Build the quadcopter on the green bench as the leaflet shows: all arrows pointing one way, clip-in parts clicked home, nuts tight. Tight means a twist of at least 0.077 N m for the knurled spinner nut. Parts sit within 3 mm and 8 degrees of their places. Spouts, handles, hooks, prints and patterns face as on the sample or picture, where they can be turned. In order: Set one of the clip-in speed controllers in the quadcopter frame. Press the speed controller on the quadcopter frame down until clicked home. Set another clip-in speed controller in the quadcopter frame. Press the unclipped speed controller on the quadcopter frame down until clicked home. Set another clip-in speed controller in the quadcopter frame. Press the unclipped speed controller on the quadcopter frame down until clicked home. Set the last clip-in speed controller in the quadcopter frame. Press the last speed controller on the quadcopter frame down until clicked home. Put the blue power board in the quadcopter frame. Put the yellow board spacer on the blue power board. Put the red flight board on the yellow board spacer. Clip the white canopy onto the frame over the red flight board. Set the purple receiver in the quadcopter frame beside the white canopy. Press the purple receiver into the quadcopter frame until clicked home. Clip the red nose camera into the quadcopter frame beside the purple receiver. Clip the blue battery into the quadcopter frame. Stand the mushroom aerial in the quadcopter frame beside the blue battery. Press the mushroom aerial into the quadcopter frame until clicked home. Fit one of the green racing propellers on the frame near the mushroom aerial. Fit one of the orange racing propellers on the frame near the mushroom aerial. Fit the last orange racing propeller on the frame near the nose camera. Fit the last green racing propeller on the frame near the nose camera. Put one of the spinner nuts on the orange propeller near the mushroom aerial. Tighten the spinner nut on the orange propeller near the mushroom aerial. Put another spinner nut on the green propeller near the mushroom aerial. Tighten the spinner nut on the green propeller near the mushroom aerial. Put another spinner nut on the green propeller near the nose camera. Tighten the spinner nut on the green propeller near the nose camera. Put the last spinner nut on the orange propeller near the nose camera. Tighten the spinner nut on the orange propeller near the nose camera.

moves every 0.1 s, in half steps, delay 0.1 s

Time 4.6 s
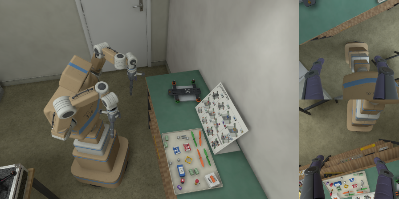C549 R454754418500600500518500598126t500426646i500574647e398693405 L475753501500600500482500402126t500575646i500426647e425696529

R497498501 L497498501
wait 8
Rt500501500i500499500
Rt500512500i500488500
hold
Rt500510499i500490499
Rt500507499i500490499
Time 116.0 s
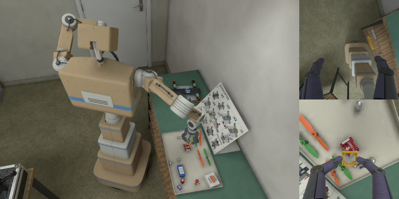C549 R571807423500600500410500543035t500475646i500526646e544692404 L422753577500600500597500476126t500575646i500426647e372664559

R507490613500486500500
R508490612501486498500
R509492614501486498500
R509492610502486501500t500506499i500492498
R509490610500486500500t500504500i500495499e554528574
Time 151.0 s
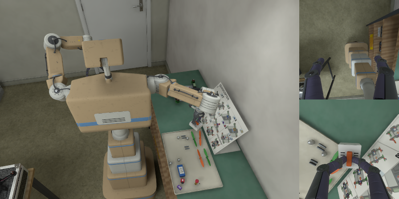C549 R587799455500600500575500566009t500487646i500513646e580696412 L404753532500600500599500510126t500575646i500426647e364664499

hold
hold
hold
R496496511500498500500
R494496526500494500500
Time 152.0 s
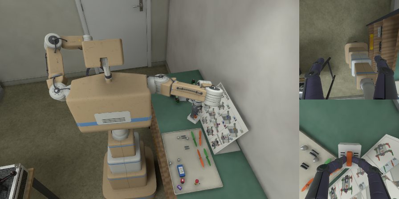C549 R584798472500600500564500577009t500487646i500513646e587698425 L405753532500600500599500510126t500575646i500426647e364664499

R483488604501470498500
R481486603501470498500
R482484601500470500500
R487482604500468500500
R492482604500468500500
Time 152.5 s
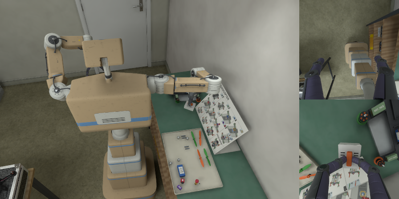C549 R580796500500600500541500591009t500487646i500513646e593702451 L405753532500600500599500510126t500575646i500426647e364664499

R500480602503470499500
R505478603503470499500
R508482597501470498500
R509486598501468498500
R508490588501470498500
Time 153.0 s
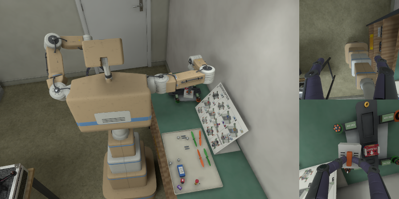C549 R581792527499600500514500599009t500487646i500513646e589704475 L405753532500600500599500510126t500575646i500426647e364663499

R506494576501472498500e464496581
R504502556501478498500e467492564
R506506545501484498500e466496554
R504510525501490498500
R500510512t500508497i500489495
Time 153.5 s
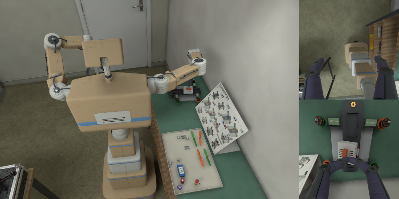C549 R583793544500600500493500600000t500493643i500505643e581704493 L405753532500600500599500510126t500575646i500426647e364664499

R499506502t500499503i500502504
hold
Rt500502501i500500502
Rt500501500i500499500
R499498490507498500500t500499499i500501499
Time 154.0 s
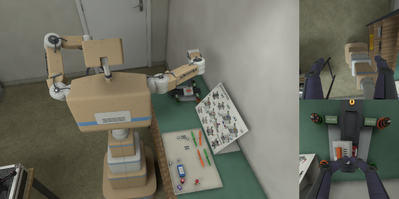C549 R584794545500600500492500600000t500493646i500507647e579705495 L405753532500600500599500510126t500575646i500426647e364663499

R499500478518498501500t500493500i500506500
R500502468528496503500t500489500i500510500
R499502462536496502500t500490500i500510500
R500504461539496505500i500507500
R497504461539496505500
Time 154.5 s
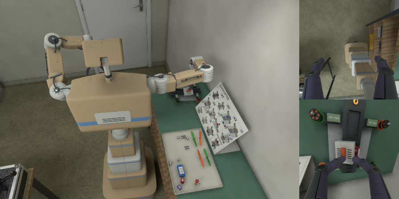C549 R584796540499598521489479597018t500482646i500517646e588705479 L405753532500600500599500510126t500575646i500426647e364663499

R499502467533496503500
R499500474524496503500
R500498484515498502500
hold
R498498496
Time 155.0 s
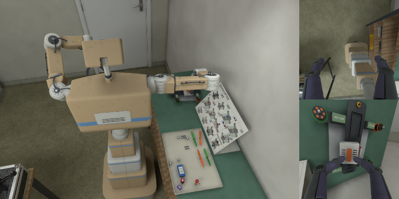C549 R584797534496591541488458590022t500480646i500519647e592703458 L405753532500600500599500510126t500575646i500426647e364664499

hold
hold
R498500499
R498508503
R497514505497500501500
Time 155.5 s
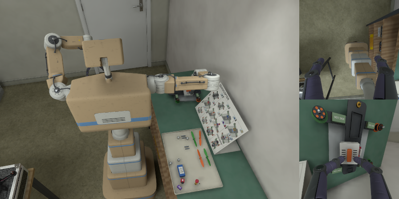C549 R584797534496591542488458590022t500480646i500519647e593703458 L405753532500600500599500510126t500575646i500426647e364663499

R496516507
R499512506
R500508504500500500500
hold
R497498498
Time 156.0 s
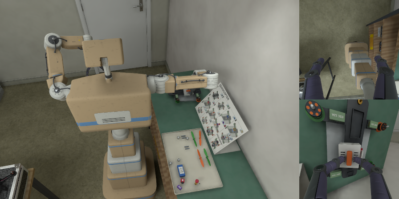C549 R584801536495591540488460591022t500480646i500519647e592704462 L405753532500600500599500510126t500575646i500426647e364663499

R497498498t500502500i500498500
Rt500505500i500495500
hold
Rt500505500i500495500
Rt500504500i500495500
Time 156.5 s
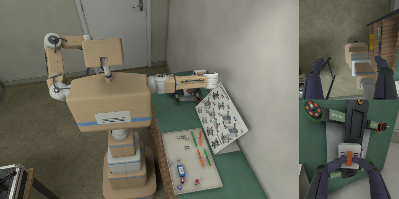C549 R584802536495591540488459591013t500485646i500515647e592704463 L405753532500600500599500510126t500575646i500426647e364663499

Rt500501500i500499500
Rt500504498i500492497
Rt500509496i500485493
Rt500513494i500481491
hold
Ri500482492
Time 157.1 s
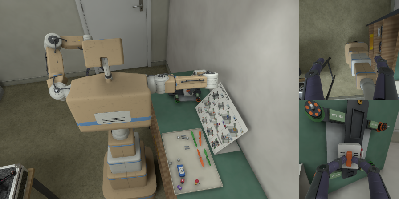C549 R584802536495591540488459591009t500487645i500513646e592704463 L405753532500600500599500510126t500575646i500426647e364663499

hold
hold
R499488497498500499500
R499482497496500500500
R498476499488502500500
R496472502480504498500
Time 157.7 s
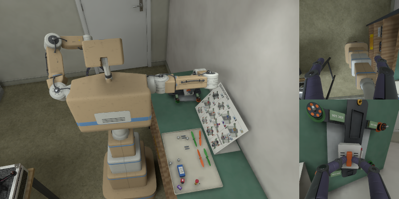C549 R584800536496592538488462592009t500487645i500513646e592704462 L405753532500600500599500510126t500575646i500426647e364663499

R497470510472504497500
R497472517465504496500
R497480524463504497500
R494486529465504496500
R494492529472504497500
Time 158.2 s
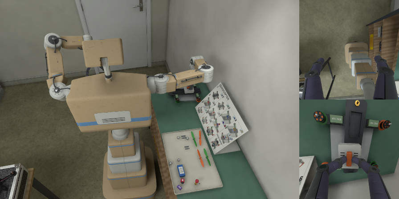C549 R584795540498599512491488599009t500487645i500513646e588705478 L405753532500600500599500510126t500575646i500426647e364663499

R494494526480504498500
R494496518
R496498511497500498500
hold
hold
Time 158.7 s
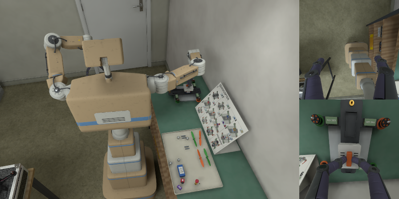C549 R583794545500600500493500600009t500487645i500513646e580706495 L405753532500600500599500510126t500575646i500426647e364663499

R498496496501500498500
hold
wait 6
R498498496t500519491i500472485
R497502498t500524487i500465479
R497506498t500525487i500465478
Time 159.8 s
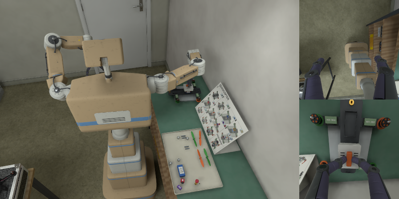C549 R583795545500600500493500600008t500487645i500512646e579706495 L405753532500600500599500510126t500575646i500426647e364663499

R497508498
R498508496i500464478
R498508496t500524487
R498506496
R498506496
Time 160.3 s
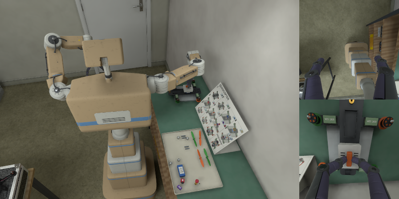C549 R583798545500600500493500600007t500488645i500512646e579707496 L405753532500600500599500510126t500575646i500426647e364663499

R498508496
R498508496
R499506497
R499506497
R497508498
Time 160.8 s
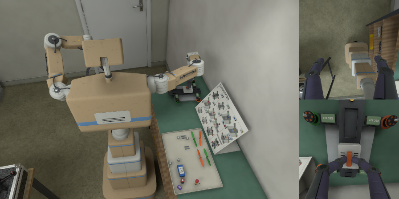C549 R583801545500600500493500600007t500488645i500512646e578709496 L405753532500600500599500510126t500575646i500426647e364663499

R497508498
R498508496
R498506496
R498510496
R497512498e491502511
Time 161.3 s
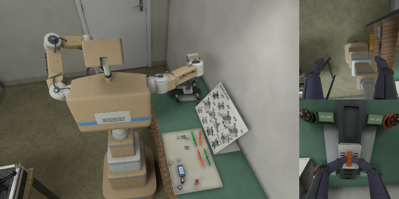C549 R583803545500600500493500600007t500488645i500512646e578710497 L404753532500600500599500510126t500575646i500426647e364663499

R497516498
R497520498
R497526498
R497530498
R500498500
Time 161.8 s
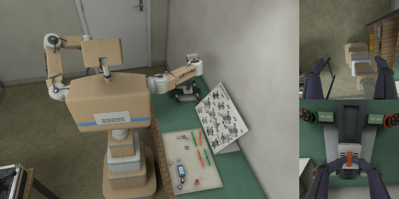C549 R583803545501600500493500600007t500488644i500512645e577709498 L404753532500600500599500510126t500575646i500426647e365663499

R498498499
hold
R498500496
hold
hold
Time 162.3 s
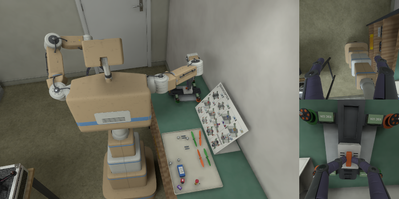C549 R583803546500600500493500600007t500487645i500511645e577709497 L405753532500600500599500510126t500575646i500426647e364663499

R498498496t500518492i500474487
R498496496500498500500t500505498i500492497
Rt500499500i500501500
R496494495t500497500i500503500
R496482495t500497500i500504500
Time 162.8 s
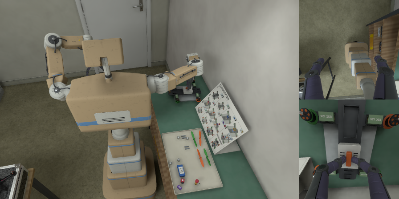C549 R583803546500600500492500600010t500486645i500512646e578709497 L405753532500600500599500510126t500575646i500426647e364663499

R496468495
R494460487i500502500
R487460474t500499500i500502500
R478474455t500498500i500502500
R469492438i500502500
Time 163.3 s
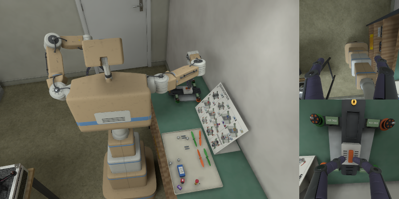C549 R582796543500600500492500600017t500483646i500517646e581706493 L405753532500600500599500510126t500575646i500426647e364663499

R466512429
R466524431
R471524443
R478522455
R484516468
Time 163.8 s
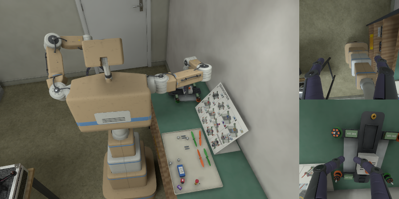C549 R574799527501600500492500600021t500481646i500518646e587706481 L405753532500600500599500510126t500575646i500426647e364663499

R488510477
R493502489
hold
hold
B499501496
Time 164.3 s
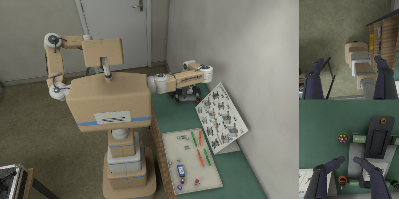C549 R572802523500600500492500600021t500481646i500518646e588707479 L405753532500600500599500510126t500575646i500426647e364663499

B496503485
B493507470
R499496495 B490510454
B487513441
B485515433
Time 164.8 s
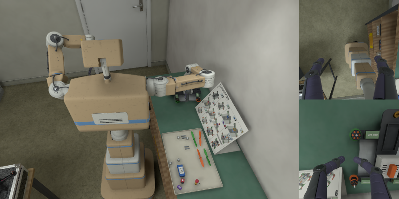C549 R576802510500600500500500600021t500481646i500518646e588707464 L410753533500600500600500502126t500575646i500426647e367663503

B484516429
B483516428
B484516431
B486514440
B489511450
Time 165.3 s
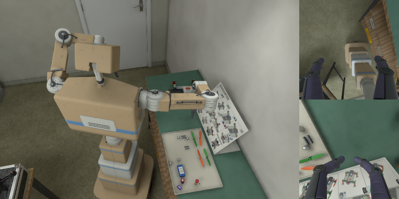C549 R581802468500600500524500597021t500481646i500518646e582707421 L426753531500600500597500478126t500575646i500426647e377663513

B492508465
B496504483
hold
hold
hold
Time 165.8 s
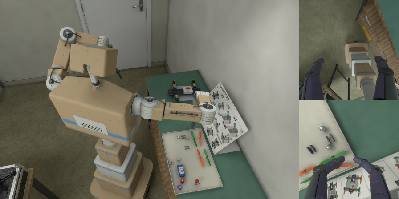C549 R580802450500600500535500594021t500481646i500518646e576707403 L433753530500600500594500467126t500575646i500426647e382663517

hold
R491496483500498500500t500497500i500504500
R489498468500494500500t500492500i500508500
R484502449500488500500
R479502429500482500500
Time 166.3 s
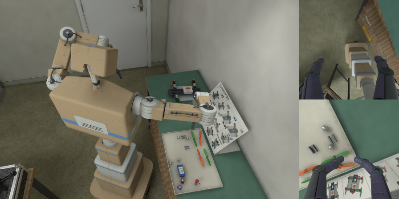C549 R580803447500600500533500594028t500477646i500522646e576706401 L433753530500600500594500467126t500575646i500426647e382663517

R474504410500474500500
R470504401500470500500
R467504395502468501500
R468504393502466501500
R469504391500466500500e458472417
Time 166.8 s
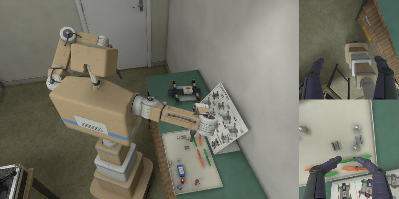C549 R573804425500600500511500599037t500473646i500526646e571702381 L433753530500600500594500467126t500575646i500426647e382663517

R468502393500466500500
R468502393500466500500
R468502393500466500500
R466500392500466500500e441468439
R464500395500466500500e439472446
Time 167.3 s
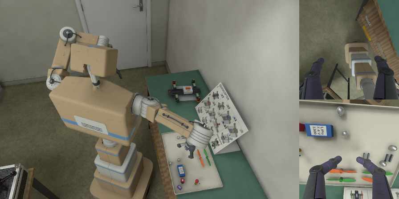C549 R566806397501600500480500598037t500473646i500526646e558693362 L433753530500600500594500467126t500575646i500426647e382663517

R461500393500464500500e438474452
R460498395500464500500e440474460
R460498398500466500500e441478465
R462498399500466500500e444482469
R465498410500468500500e453486477
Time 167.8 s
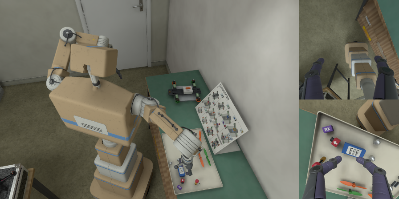C549 R556806369500600501451500587037t500473646i500526646e542686349 L433753530500600500594500467126t500575646i500426647e382664517

R470498422500470500500e464490483
R475502436500476500500e474496489
R480506451500482500500e484508491
R486512469498490499500e491512492
R491512483498496499500e496512495
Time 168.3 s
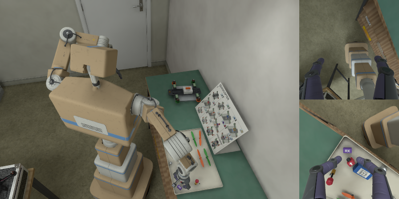C549 R549807350500600501432499573037t500473646i500526646e532684345 L433753530500600500594500467126t500575646i500426647e382664517

R495508492e501512498
Re504506500
hold
hold
hold
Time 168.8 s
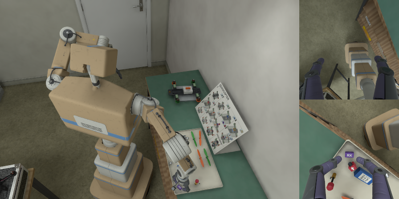C549 R549809348500600500430500572037t500473646i500526646e532685344 L433753530500600500594500467126t500575646i500426647e382663517

hold
R497508501500498500500
R496518502e500526496
R499524502e490536489
R498524499e480538486
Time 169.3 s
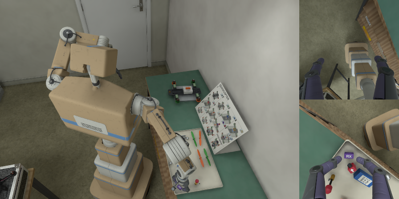C549 R549812349500600500430500571037t500473646i500526646e532688344 L433753530500600500594500467126t500575646i500426647e382663517

R498520499e486532489
R497512501t500504500i500496500e488524493
R498504499e493512496
R498500499t500504500i500496500
Rt500504500i500496500
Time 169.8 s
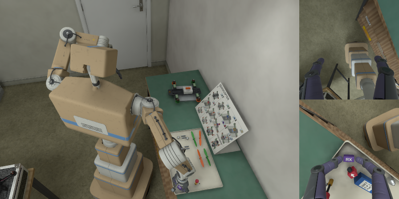C549 R549816349500600500430500571030t500476646i500523646e528694341 L433753530500600500594500467126t500575646i500426647e382664517

Rt500504500i500496500
Rt500504500i500496500
Rt500501499i500496499
Rt500505498i500490497
Rt500509496i500484494
Rt500510497
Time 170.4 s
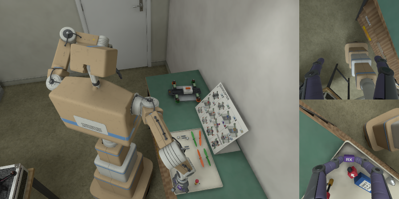C549 R549816348500600500430500571024t500479645i500520646e528694341 L433753530500600500594500467126t500575646i500426647e382663517

Rt500511497
hold
hold
hold
R498482499
